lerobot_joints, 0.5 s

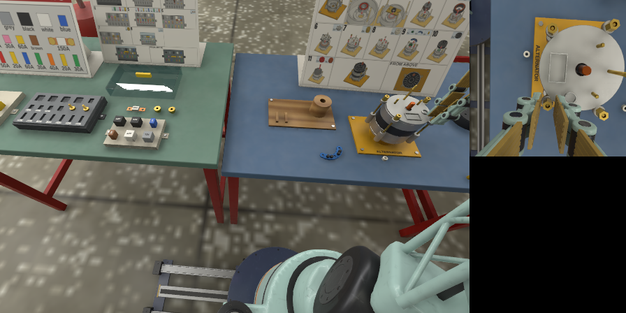R joints 36 21 118 0 40 59, 526 -367 977, 0 0 -100, 100 -9 0, 20. Torso joints 28. Base. Camera 49 215 1443, 53 3 -85, 7 -100 0
{"j1.pos": 36.5, "j2.pos": 21.4, "j3.pos": 118.4, "j4.pos": -0.1, "j5.pos": 40.1, "j6.pos": 58.6, "grip.pos": 12, "t1.pos": 28.1, "forward.pos": 0.0, "left.pos": 0.0, "turn_left.pos": 0.0}

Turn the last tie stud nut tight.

{"j1.pos": 36.6, "j2.pos": 21.4, "j3.pos": 118.4, "j4.pos": 0.1, "j5.pos": 40.1, "j6.pos": 10.7, "grip.pos": 12, "t1.pos": 28.1, "forward.pos": 0.0, "left.pos": -0.1, "turn_left.pos": 0.0}
